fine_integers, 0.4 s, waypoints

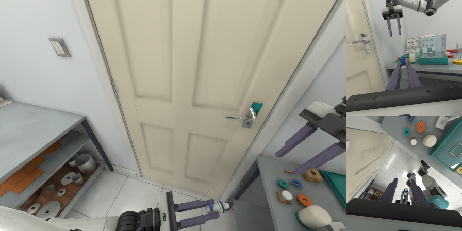R 454 -218 258, -16 27 -95, -86 -51 1, 46. L 313 -43 109, 50 -87 0, -87 -50 0, 23. Base. Head 20 38. Camera 151 30 585, 74 27 -62, 34 -94 0
45448,-21753,25840,-25671,14723,4167,4596,31335,-4275,10942,15853,-9152,15796,2258,0,0,0,3486,6658

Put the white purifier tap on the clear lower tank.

45345,-21839,25839,-25645,14724,4151,4596,31305,-4344,10947,15850,-9147,15803,25,-1,0,581,3486,6658
